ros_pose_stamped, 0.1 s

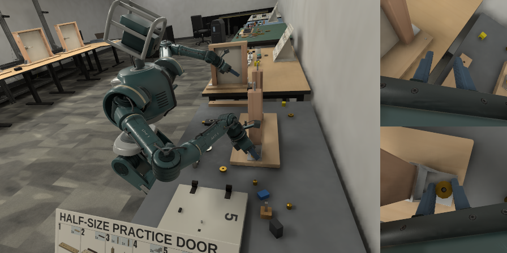R 522 -103 787, 46 23 -86, 43 -90 -1, 28. L 374 553 935, 70 31 -65, 41 -91 1, 38. Base. Camera 568 -900 1378, -32 82 -48, 95 29 -14
right_pose: {position: {x: 0.5218, y: -0.1028, z: 0.7870}, orientation: {x: -0.941, y: -0.212, z: -0.256, w: 0.062}}
right_gripper: {position: 0.0283}
left_pose: {position: {x: 0.3738, y: 0.5528, z: 0.9346}, orientation: {x: -0.886, y: -0.193, z: -0.412, w: 0.086}}
left_gripper: {position: 0.0376}
base: {forward: 0.0000, left: 0.0000, turn_left: 0.000}

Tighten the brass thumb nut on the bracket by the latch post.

right_pose: {position: {x: 0.5211, y: -0.1025, z: 0.7860}, orientation: {x: -0.927, y: -0.265, z: -0.252, w: 0.076}}
right_gripper: {position: 0.0423}
left_pose: {position: {x: 0.3740, y: 0.5530, z: 0.9347}, orientation: {x: -0.886, y: -0.193, z: -0.412, w: 0.086}}
